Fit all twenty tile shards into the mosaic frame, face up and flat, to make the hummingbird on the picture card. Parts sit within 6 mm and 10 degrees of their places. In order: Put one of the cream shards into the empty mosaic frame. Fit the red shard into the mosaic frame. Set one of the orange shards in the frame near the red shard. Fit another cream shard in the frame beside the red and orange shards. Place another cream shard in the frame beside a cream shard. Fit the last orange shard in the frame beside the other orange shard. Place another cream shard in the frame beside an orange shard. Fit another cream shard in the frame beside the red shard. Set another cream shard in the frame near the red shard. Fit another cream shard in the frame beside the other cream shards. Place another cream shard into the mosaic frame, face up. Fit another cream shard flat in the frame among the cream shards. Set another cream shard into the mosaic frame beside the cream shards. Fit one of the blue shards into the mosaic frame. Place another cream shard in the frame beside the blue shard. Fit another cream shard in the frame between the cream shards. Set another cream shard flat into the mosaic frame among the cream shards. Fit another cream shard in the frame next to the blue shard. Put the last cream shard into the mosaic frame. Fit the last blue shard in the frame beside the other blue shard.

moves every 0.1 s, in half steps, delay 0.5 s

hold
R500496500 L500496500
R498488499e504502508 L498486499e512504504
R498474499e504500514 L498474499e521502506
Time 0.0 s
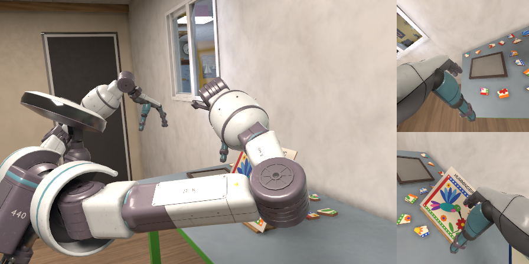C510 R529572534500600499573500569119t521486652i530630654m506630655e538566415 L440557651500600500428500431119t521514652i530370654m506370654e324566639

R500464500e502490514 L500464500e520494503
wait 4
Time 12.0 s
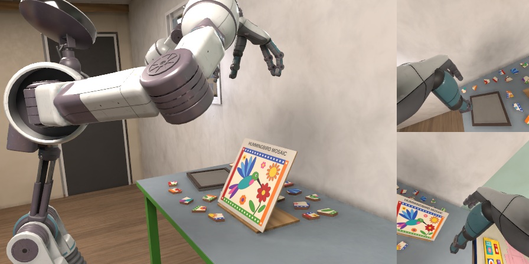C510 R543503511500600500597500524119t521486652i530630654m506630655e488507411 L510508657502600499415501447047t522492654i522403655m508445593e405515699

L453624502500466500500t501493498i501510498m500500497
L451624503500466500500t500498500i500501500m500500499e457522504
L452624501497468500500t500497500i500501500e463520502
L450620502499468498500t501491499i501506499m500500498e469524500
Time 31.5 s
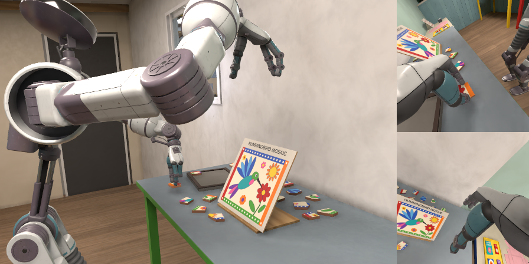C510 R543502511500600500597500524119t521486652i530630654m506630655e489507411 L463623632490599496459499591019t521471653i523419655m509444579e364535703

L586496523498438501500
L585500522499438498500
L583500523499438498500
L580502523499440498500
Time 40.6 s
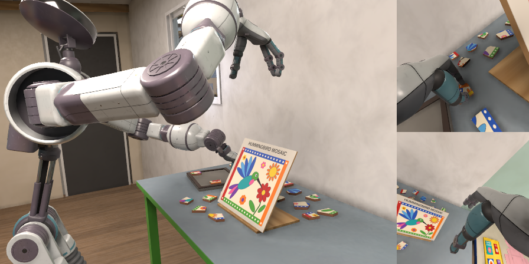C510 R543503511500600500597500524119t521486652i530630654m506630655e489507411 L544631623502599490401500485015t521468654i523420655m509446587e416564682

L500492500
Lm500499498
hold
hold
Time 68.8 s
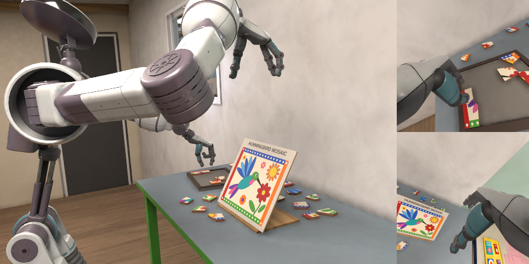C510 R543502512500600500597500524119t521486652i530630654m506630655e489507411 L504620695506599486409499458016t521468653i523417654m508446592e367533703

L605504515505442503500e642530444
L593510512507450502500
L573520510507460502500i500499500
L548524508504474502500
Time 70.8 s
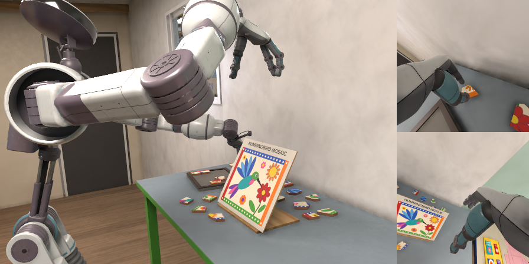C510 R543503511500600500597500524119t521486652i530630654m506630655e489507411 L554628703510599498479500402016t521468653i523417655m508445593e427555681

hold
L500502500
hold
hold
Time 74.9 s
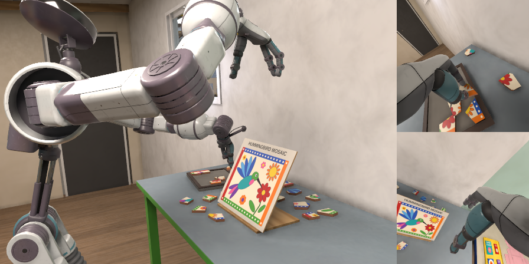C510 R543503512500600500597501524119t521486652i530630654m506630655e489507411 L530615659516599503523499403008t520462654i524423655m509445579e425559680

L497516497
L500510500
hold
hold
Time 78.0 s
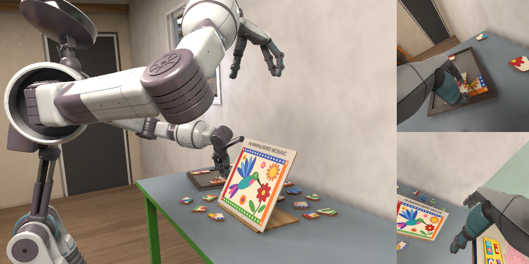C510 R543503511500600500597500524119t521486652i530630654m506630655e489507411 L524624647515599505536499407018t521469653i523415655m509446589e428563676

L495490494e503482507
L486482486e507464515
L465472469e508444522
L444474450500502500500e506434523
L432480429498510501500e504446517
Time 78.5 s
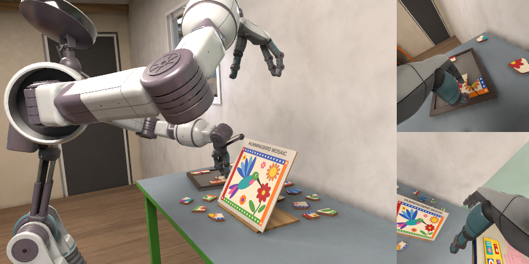C510 R543503511500600500597500524119t521486652i530630654m506630655e489507411 L524622647515599505536499407017t521469653i523415655m509446592e428562676

L428490414498520504500e505466509
L432500403499536506500e507486502
L442500397500548503500e509496495
L449500392498554504500e515500490
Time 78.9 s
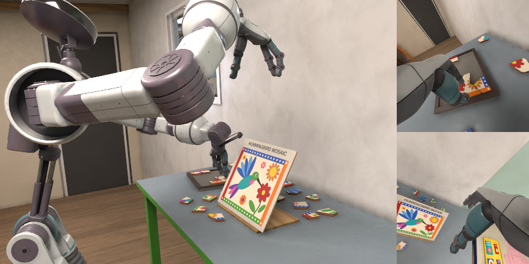C510 R544503512500600500597501524119t521486652i530630654m506630655e489507411 L519618642516599506536500407017t521469653i523416655m509446592e430552680

L455500390498558504500e521500485
L468502387498560504500e531500478
L484500385500562503500e542496469
L499500385500562503500e549492462
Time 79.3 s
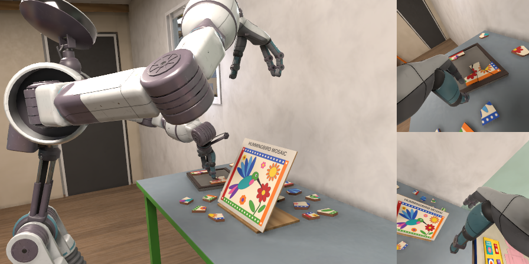C510 R543503511500600500597500524119t521486652i530630654m506630655e489507411 L506616626516599504522500402017t521469653i523416655m509446592e430547681

L512500385500562503500e554490459
L523500383500564503500e554488456
L530500385498562501500e553484454
L537502390498560501500e550482454
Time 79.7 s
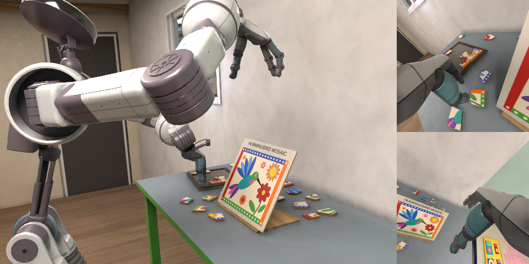C510 R543502512500600500597500524119t521486652i530630654m506630655e489507411 L497616599514599497474500403017t521469653i523416655m509446592e438547676

L539506396498558501500e546486455
L538514410497548500500e537492460
L533522427497538500500e526500466
L525526451499526498500e514506479
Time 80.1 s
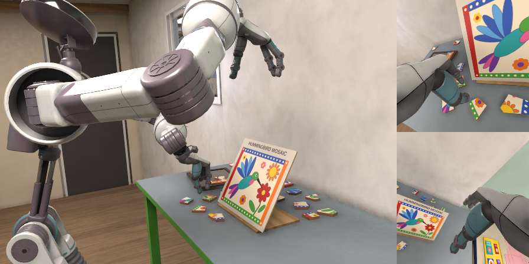C510 R544503511500600500597500524119t521486652i530630654m506630655e489507411 L500617574509599493433501426017t521469653i523416655m509446592e450544666

L514528473499516498500e504512489
L505524491e499514498
L504518499e497510503
hold
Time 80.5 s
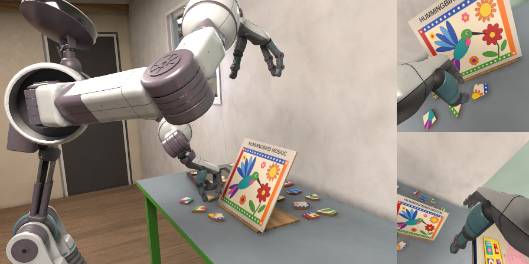C510 R544503511500600500597500524119t521486652i530630654m506630655e489507411 L507619553504600492410500456017t521469653i523416655m509446592e459542656

hold
hold
hold
hold
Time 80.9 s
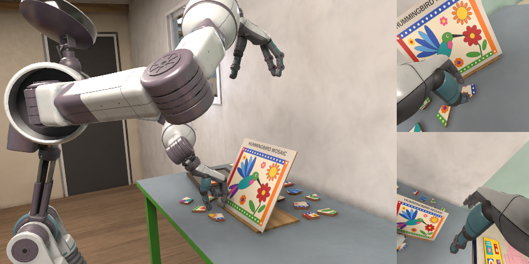C510 R543503511500600500597500524119t521486652i530630654m506630655e489507411 L509624548504600491406500466017t521469653i523416655m509446592e460544654

L503510500
L506522501498502501500
L504528499
L503526500
L503518500499500498500
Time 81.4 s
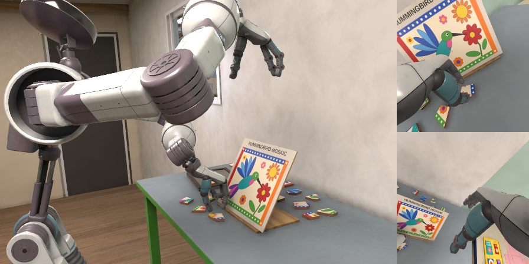C510 R543503511500600500597500524119t521486652i530630654m506630655e489507411 L510625548504599491406500465017t521469653i523416655m509446592e460545654

L500510500
L500506500
hold
hold
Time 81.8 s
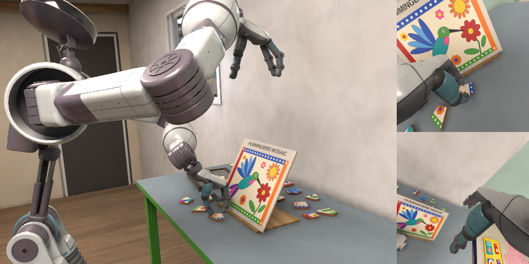C510 R544503511500600500597500524119t521486652i530630654m506630655e489507411 L511630548503599490406500466017t521469653i523416655m509446592e459548654

hold
Lt500497500i500503500
Lt500495500i500505500
hold
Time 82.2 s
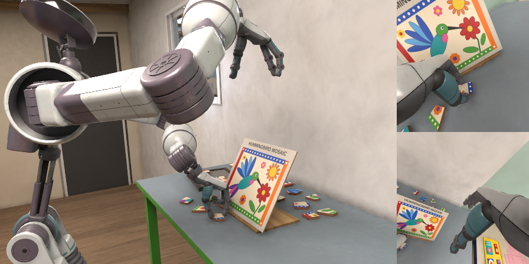C510 R543502511500600500597500524119t521486652i530630654m506630655e489507411 L511631548504599490406500466017t521468653i523416655m509446592e459549654

Lt500495500i500499500
Lt500494500
Lt500494500
Lt500493500
L501504502t500492499
Lt500492499
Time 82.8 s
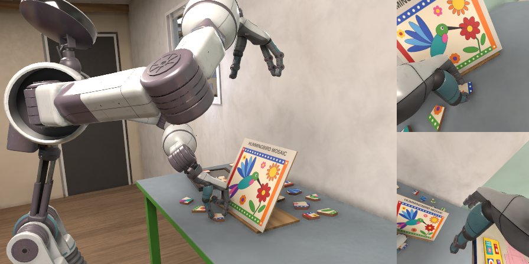C510 R543502511500600500597500524119t521486652i530630654m506630655e489507411 L511631547504599490406500466014t521466654i523417655m509446592e459549654

Lt500492499
Lt500495498i500505499
Lt501488496i502513497m500500497
Lt502482494i503519495m500501496
Lt502480494i503519495m500500496
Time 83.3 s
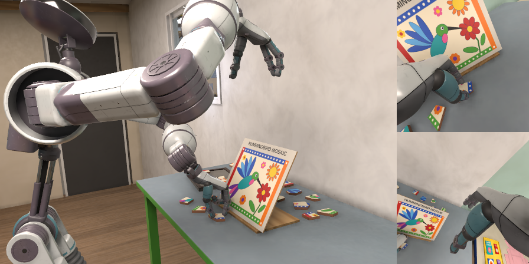C510 R543502511500600500597500524119t521486652i530630654m506630655e489507411 L510631547503599489406500466010t521461654i523416655m509446592e459549654

L500500500m500500496
L500494500m500500496e504490499
L500482500t502480493m500500496e506482501
L500470500
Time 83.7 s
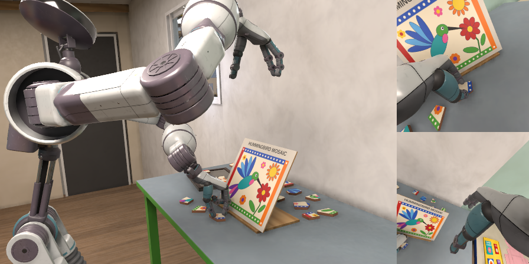C510 R543503511500600500597500524119t521486652i530630654m506630655e489507411 L511631548504599490406500466008t521460654i523417655m509446591e459549654

L500468500m500500496
L500474500
L500482500m500500497
Lm500499498
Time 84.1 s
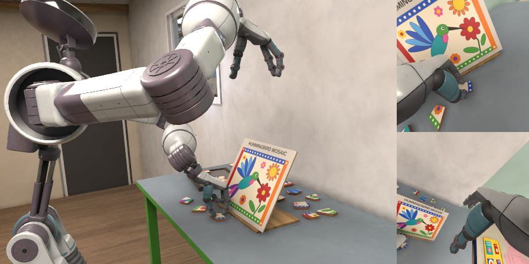C510 R544503511500600500597500524119t521486652i530630654m506630655e489507411 L511630548504599490406500466007t521460654i523417655m509446586e459547654

hold
Lm500498498
hold
L498494504500498500500
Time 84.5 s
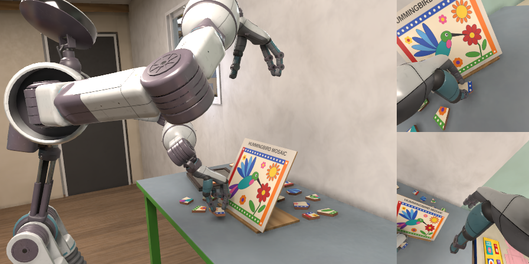C510 R543502511500600500597500524119t521486652i530630654m506630655e489507411 L511624548504599490406500466007t521459653i523417655m509446581e459544655

L495482509500494500500
L484470528500486500500e491486518
L472462554500472500500e481484531
L462464580499458498500e467494542
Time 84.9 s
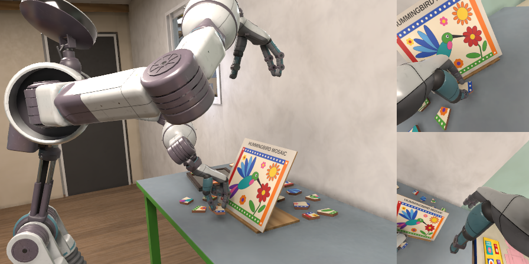C510 R543502511500600500597500524119t521486652i530630654m506630655e489507411 L511624548504599490406500466008t521459653i523417655m509444579e459544655

L454474599499448498500e455504549
L452486609500444500500e448512550
L454494612500440500500e445516547
L460500612500438500500e444516545
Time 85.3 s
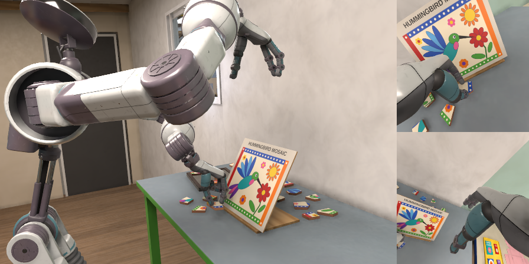C510 R544503511500600500597500524119t521486652i530630654m506630655e489507411 L507618554505599490410500456008t521459653i523417655m509444578e457542659

L464502614502440499500e441514545
L471502616502440499500e442510542
L479502617502438499500e442508539
L489502617503438500500e447504536
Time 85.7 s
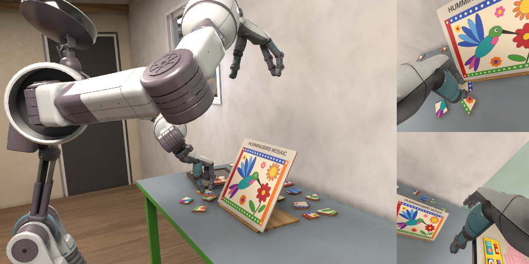C510 R543502512500600500597500524119t521486652i530630654m506630655e489507411 L498614576511599490435500424008t521459653i523417655m509444578e446544670

L503500618503438500500e451498532
L515502617502440499500e462490526
L528500617502442499500e474480521
L538498613502444499500e484480515
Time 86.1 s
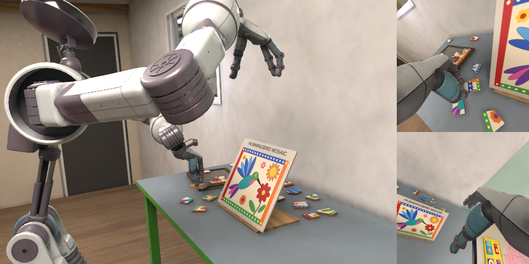C510 R543503511500600500597500524119t521486652i530630654m506630655e489507411 L492614601516599495474499403008t521459653i523417655m509444578e432546680

L545500610502448499500e491486508
L559500599503458497500e504492499
L578498586503470497500e522492490
L591502571503482500500e536496481
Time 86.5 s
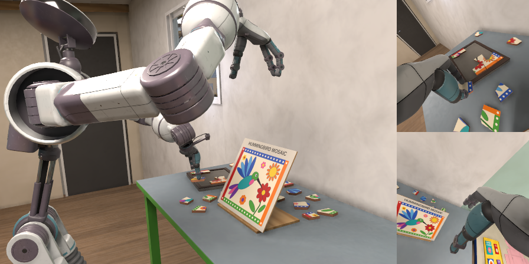C510 R543503511500600500597500524119t521486652i530630654m506630655e489507411 L494614626518598502518499402008t521459653i523417655m509444578e423544687

L602502556e545496473
L599510543502500499500e549498471
L583518536e543502473
L560526526e531508478
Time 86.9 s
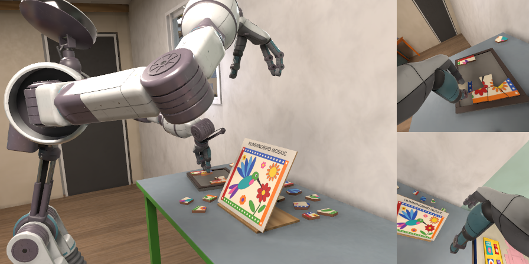C510 R543502512500600500597500524119t521486652i530630654m506630655e489507411 L504614646517598508546499411008t521459653i523417655m509444578e422542688

L538526515e519510482
L518526506e510510490
L506522501
L502514499
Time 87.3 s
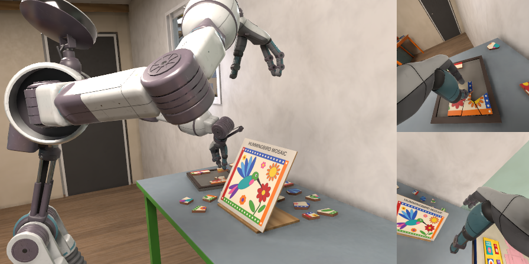C510 R544503511500600500597500524119t521486652i530630654m506630655e489507411 L524615658515598509551500414008t521459653i523417655m509444578e431541682

hold
hold
hold
hold
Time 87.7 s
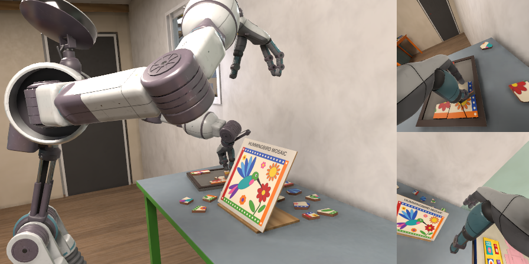C510 R543503512500600500597500524119t521486652i530630654m506630655e489507411 L531621661516598509551500414008t521459653i523417655m509444578e436543678

hold
L500504503500500497500
L501506504502500496500
L500508503
L500506500
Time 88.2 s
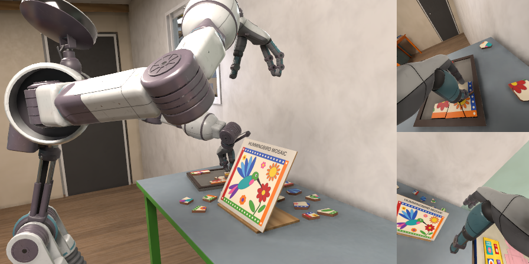C510 R543502511500600500597500524119t521486652i530630654m506630655e489507411 L532622661516598510550500414008t521459653i523417655m509444578e437544678

L500508500
L500510500
L497508497
L497506493
L497502497
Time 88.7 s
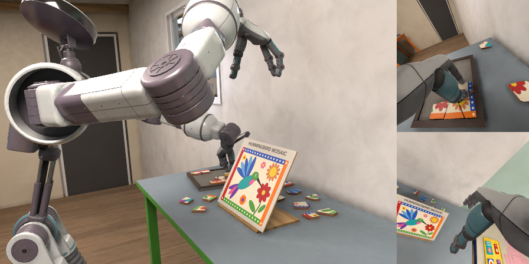C510 R543502512500600500597500524119t521486652i530630654m506630655e489507411 L532623661518598510550500414008t521459653i523417655m509444578e436544678

hold
L500502503
L501504502
hold
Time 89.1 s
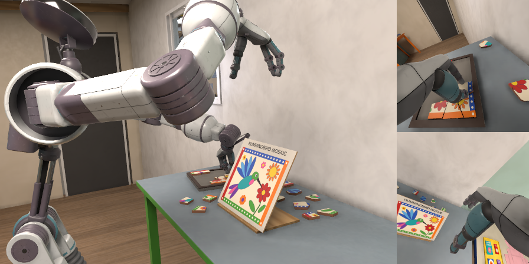C510 R544503511500600500597500524119t521486652i530630654m506630655e489507411 L532625661518598511550500414008t521459653i523417655m509444578e436545678

L500500500
hold
hold
L500502500t502483495i502517495m500501501
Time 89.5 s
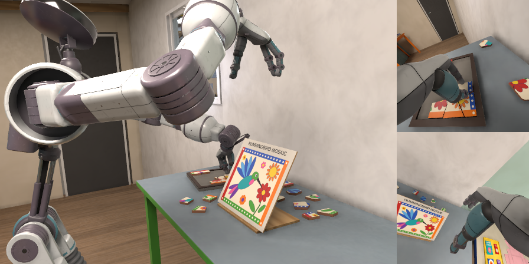C510 R543502511500600500597500524119t521486652i530630654m506630655e489507411 L531626661518598511550500414008t521459653i523417655m509444578e436546678

Lt501494497i501509497m500501506
L500502500t500506499i500501499m500502512
Lt500510500i499497500m500500510
L500494500t500510500
L500490500t500506501m500500503
L500484500t500502500i500499500m500500503
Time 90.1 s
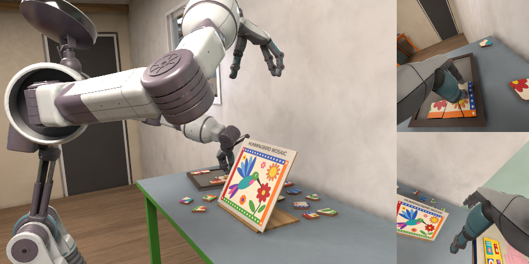C510 R543502511500600500597500524119t521486652i530630654m506630655e489507411 L531626661518598511550500414008t521459653i523417655m509444579e436546678

L500482500
L500486500
hold
hold
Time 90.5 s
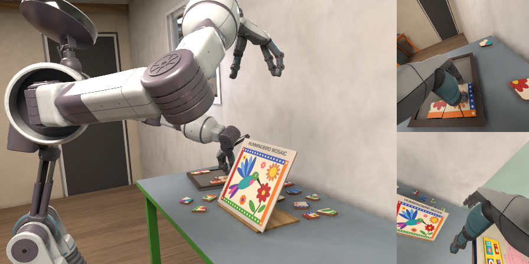C510 R543503511500600500597500524119t521486652i530630654m506630655e489507411 L531625661518598511550500414019t521469653i522415655m509445590e436546678

hold
hold
L507492502500502500500t500504500i499497500
L518484503e512486496
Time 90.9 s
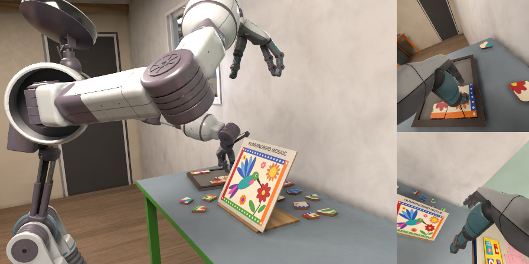C510 R543503511500600500597500524119t521486652i530630654m506630655e489507411 L531623661518598511550500414020t521470653i523414655m509445593e436545679

L542478507502506499500e524482485
L567480513502510499500i500499500e535484477
L589488515502514499500i500499500e546488465
L600498519500514497500e553494457
L606498520502514496500e555496450
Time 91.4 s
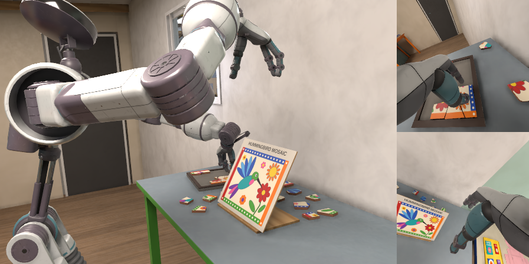C510 R543502512500600500597500524119t521486652i530630654m506630655e489507411 L533621661518598510550500413024t521473653i522412655m509445593e437543678

L603502519502516496500e552498447
L589510515502514496500e546504449
L571516514502510493500e537508454
L546522509503508495500
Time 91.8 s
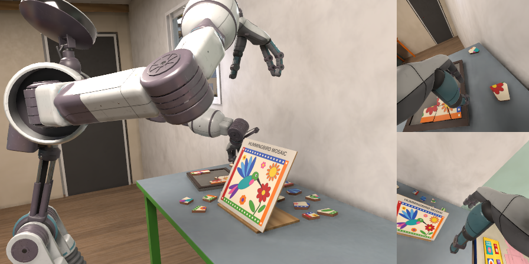C510 R543503511500600500597500524119t521486652i530630654m506630655e489507411 L547618664519598509543500410025t521474653i522411655m509445593e443541674

L528522506
L511524501500502497500
L503518500
L500506500
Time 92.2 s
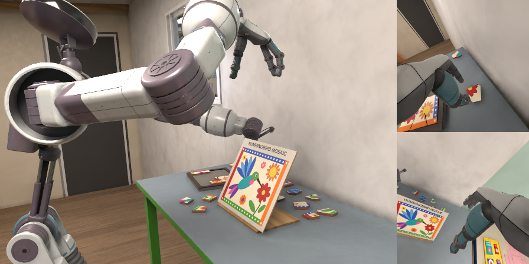C510 R544503511500600500597501524119t521486652i530630654m506630655e489507411 L569620668521597507533500406026t521474653i522410655m509445593e457542659

hold
hold
hold
hold
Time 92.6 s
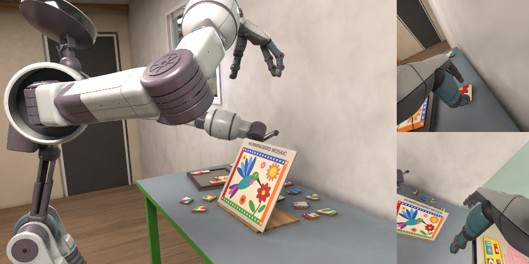C510 R544503511500600500597500524119t521486652i530630654m506630655e489507411 L573624669522597507531500405026t521474653i522410655m509445593e459543656

L498510501
L497522503500502500500
L497528500
L498524501
L500518500
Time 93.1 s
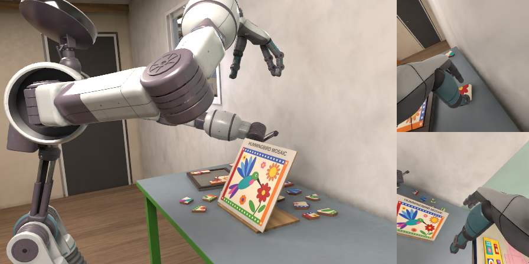C510 R543502511500600500597500524119t521486652i530630654m506630655e489507411 L573625669523597508531500405026t521474653i522410655m509445593e459544656

L500512500
L499506498
hold
L500506500
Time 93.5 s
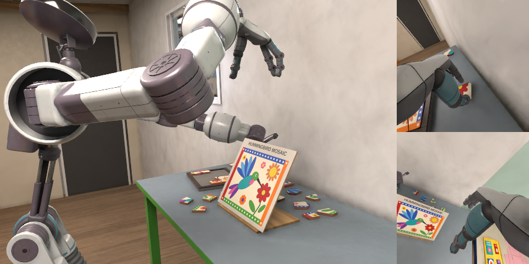C510 R543503512500600500597500524119t521486652i530630654m506630655e489507411 L573628669523597507530500405026t521474653i522410655m509445593e458546656

hold
hold
Lt499500501i500502500
Lt499496501i500506500
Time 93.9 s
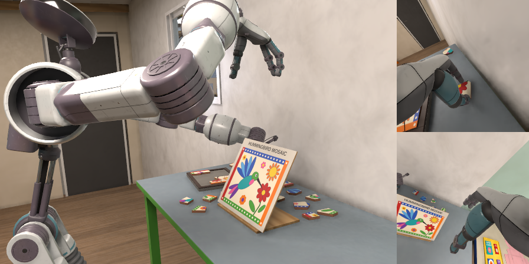C510 R543502511500600500597500524119t521486652i530630654m506630655e489507411 L572631669523597507530500405025t522473653i522410655m509445593e458547655

Lt499496500
Lt499495500i500501500
Lt499494500
hold
Lt499493500
Lt499493499
